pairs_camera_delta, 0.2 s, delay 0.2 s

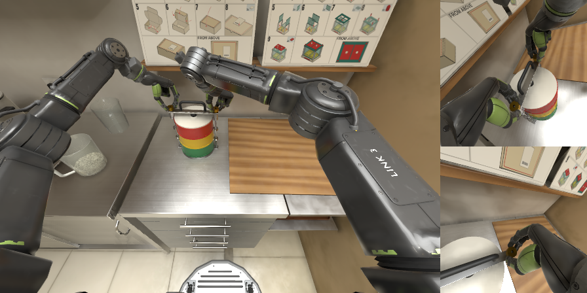R -18 -148 590, -13 58 80, 73 -49 48, 16, tips 15 31 124, 24 62 125, 6 63 125, -10 43 56, -22 42 51. L -195 -157 594, 13 78 61, -72 50 -48, 17, tips 14 -31 124, 23 -61 125, 6 -64 125, -10 -43 56, -22 -42 51. Base. Head 0 46. Camera 546, 0 -69 -72

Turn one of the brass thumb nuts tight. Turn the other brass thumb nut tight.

R: position x=+1 y=-1 z=+0 rotation rx=-0.1 ry=-0.3 rz=-0.4 grip=-13 thumb thumb_x=+0 thumb_y=+5 thumb_z=-2 index index_x=-1 index_y=-3 index_z=-1 middle middle_x=+0 middle_y=-3 middle_z=-1 ring ring_x=+0 ring_y=+1 ring_z=+0 little little_x=+0 little_y=+0 little_z=-1 | L: position x=+2 y=-1 z=+0 rotation rx=-0.1 ry=-0.3 rz=-0.4 grip=-15 thumb thumb_x=+1 thumb_y=-11 thumb_z=-3 index index_x=+0 index_y=+4 index_z=-1 middle middle_x=+0 middle_y=+5 middle_z=-2 ring ring_x=+0 ring_y=+0 ring_z=+0 little little_x=+0 little_y=+0 little_z=+0
